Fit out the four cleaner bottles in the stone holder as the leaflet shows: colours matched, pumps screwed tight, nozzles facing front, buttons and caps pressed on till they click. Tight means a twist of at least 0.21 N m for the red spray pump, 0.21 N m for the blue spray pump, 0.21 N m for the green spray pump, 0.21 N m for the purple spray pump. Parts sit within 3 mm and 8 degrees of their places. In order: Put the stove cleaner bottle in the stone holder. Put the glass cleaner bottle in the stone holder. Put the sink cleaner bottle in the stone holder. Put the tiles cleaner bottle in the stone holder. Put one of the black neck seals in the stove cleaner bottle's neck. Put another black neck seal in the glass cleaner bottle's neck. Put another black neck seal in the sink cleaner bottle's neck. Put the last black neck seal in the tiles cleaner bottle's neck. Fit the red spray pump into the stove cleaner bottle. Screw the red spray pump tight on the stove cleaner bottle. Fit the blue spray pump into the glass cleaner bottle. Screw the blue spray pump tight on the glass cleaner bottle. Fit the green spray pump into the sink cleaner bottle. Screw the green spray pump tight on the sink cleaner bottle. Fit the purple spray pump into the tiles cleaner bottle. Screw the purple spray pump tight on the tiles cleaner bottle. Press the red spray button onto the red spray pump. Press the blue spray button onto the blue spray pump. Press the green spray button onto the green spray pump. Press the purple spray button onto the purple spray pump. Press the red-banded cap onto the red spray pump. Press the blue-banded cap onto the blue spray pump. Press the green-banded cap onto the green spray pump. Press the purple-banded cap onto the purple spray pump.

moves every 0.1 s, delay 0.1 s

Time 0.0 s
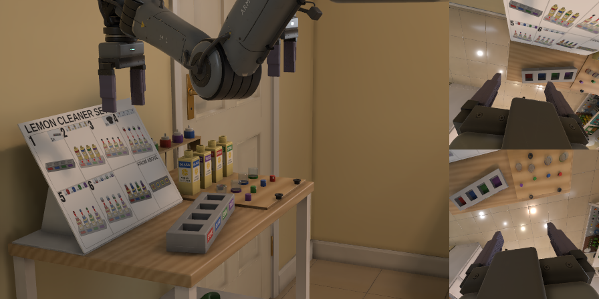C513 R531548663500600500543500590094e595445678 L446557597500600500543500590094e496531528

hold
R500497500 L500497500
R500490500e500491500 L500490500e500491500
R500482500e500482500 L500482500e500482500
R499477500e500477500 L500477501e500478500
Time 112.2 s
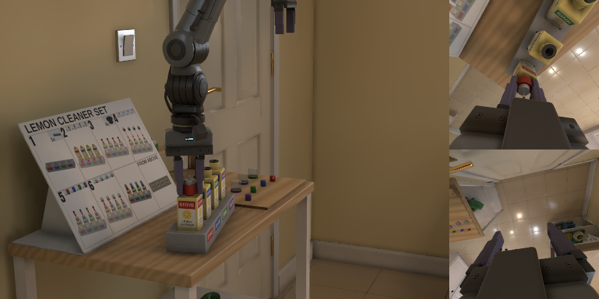C513 R550532841500600500543500590094e614429856 L478602595500600500599500511030e510464590

hold
L500500501501502499511
hold
L500500501500501500500
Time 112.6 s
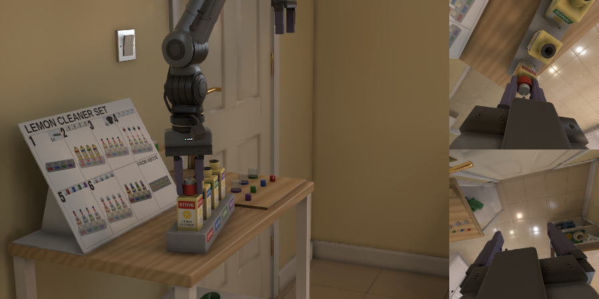C513 R550532841500600500543500590094e614429856 L478602595501600500599499510030e510464590

hold
hold
hold
L500498500
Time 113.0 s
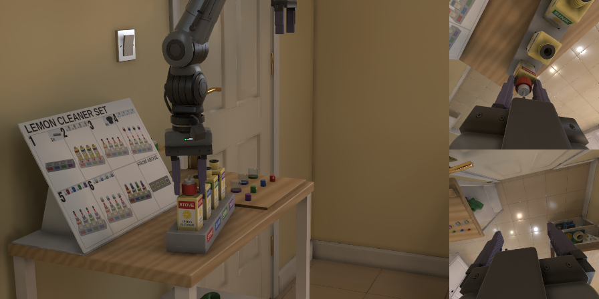C513 R550531841500600500543500590094e614429856 L478602596500600500600500510041e510464590

L500488500
L500476501
L499464505
L499459514500499500500
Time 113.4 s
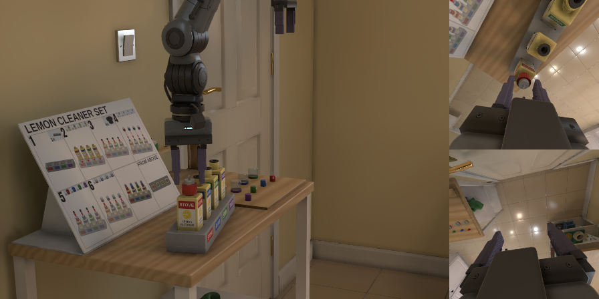C513 R550531841500600500543500590094e614429856 L478589597500600500600500510041e510455588

L498469529500496500500
L497483543501495499503
L497494552501494499500
L496500554500494500500
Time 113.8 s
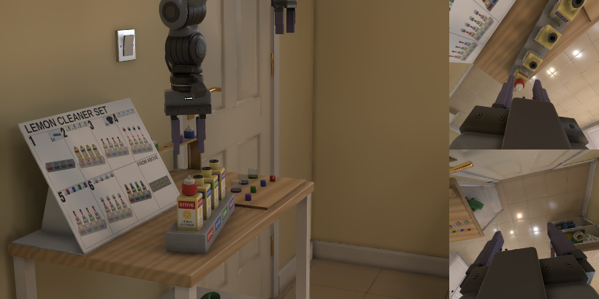C513 R550532841500600500543500590094e614429856 L477582616500600500598499518041e510450588

L496503554500494500500
L495503554500494500500
L496502554500494500500
L496502555500494500500e485533515
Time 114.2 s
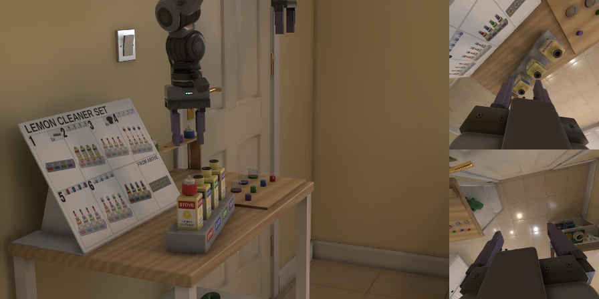C513 R550531841500600500543500590094e614429856 L476583641500600500596500527044e507464591

L496502554500494500500
L495501554500495500500
L497502553500494499500
L496503554500494500500
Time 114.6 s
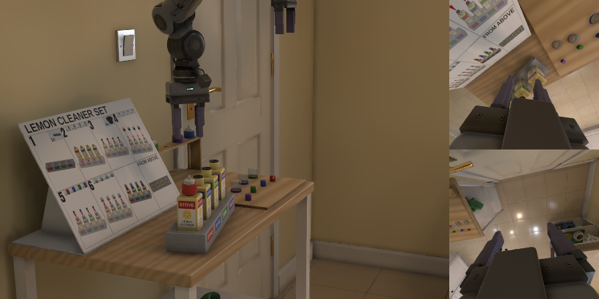C513 R550532841500600500543500590094e614429856 L475584664501600500594499535044e499479601

L496503554500494500500
L496502554500494500500
L496501554500494500500
L496502554500494500500e476517545
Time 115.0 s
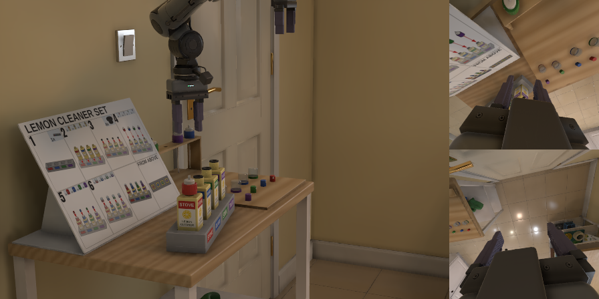C513 R550531841500600500543500590094e614429856 L474585685500600501590499543044e492493618

L496502554500494500500e471505548
L495501554500494500500e471498550
L497502554500494500500e474496552
L497502553500494500500e479496553
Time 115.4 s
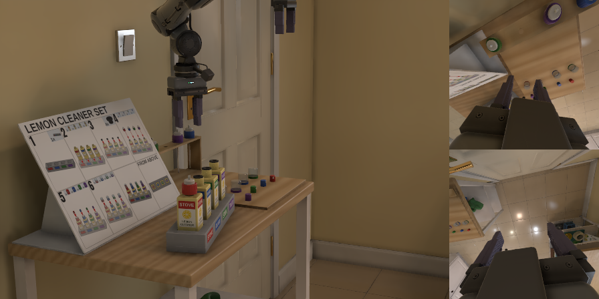C513 R550532841500600500543500590094e614429856 L473586710500600500586499551044e481494640

L496502554500494500500e485498554
L495502554500495500500e492502553
L496501554500495500500e498504553
L497501553500494500500e502504553
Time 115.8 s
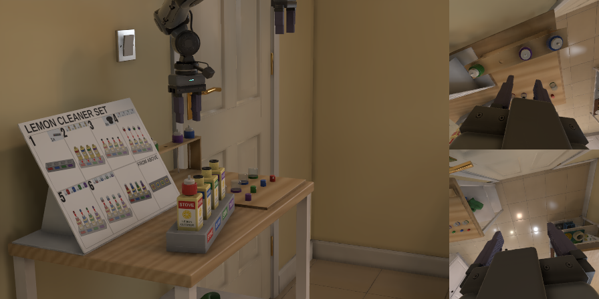C513 R550532841500600500543500590094e614429856 L472587733501600500581499558044e477494664

L497503550500494501500e505502551
L497507544500495501500
L498511530500497500500
L499514515
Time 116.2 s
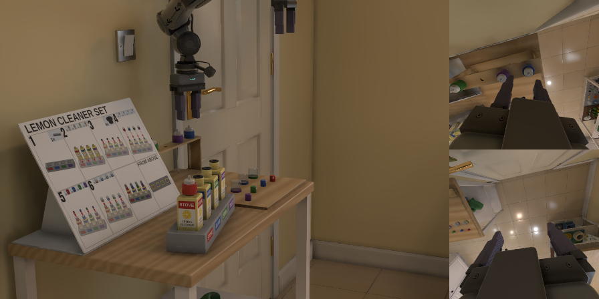C513 R550531841500600500543500590094e614429856 L471590752500600500577500564044e481495685

L499510504
hold
L500500500
hold
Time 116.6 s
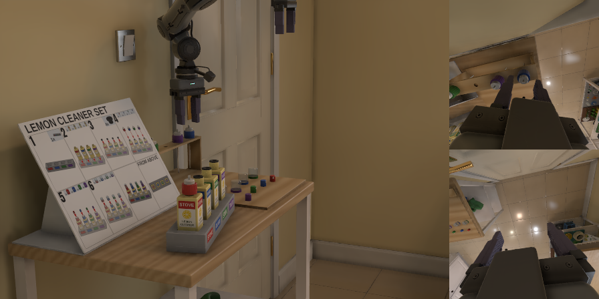C513 R550531841500600500543500590094e614429856 L471592753500600500577500564044e482496686

hold
hold
L500507500500499500500
L501514499
L501518499
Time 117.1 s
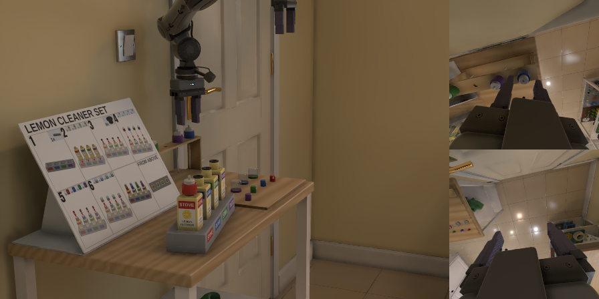C513 R550531841500600500543500590094e614429856 L471595753500600500576500565044e483497687

L500518500
L500515500
L500511500
L500506500
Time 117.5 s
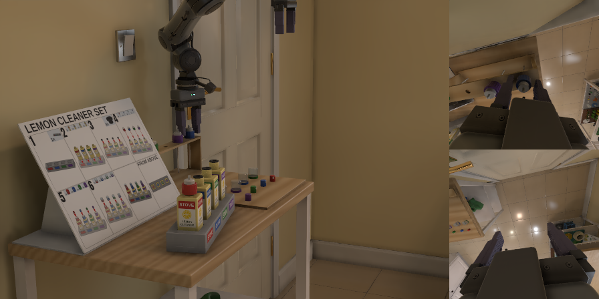C513 R550531841500600500543500590094e614429856 L471602753500600500576500565044e486499689

hold
hold
L500500499500500501469
hold
